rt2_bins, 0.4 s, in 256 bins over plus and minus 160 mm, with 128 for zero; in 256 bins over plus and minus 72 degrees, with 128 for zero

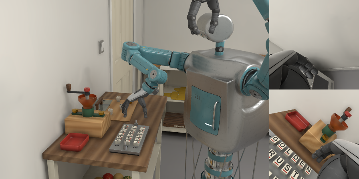R 414 -175 959, 0 1 -100, 78 -63 -1, 85, tips 15 -4 124, 24 95 127, 6 96 125. L 451 301 1406, 0 0 -100, -100 0 0, 45, tips 15 -17 124, 21 -77 125, 4 -77 125. Base. Camera 985 899 1471, -45 -84 -30, -89 47 1

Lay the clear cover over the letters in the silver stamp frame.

0 153 69 154 127 127 129 122 128 141 128 128 117 128 128 116 128 128 128 128 128 128 128 136 128 128 128 128 128 128 128 128 128 128 128 128
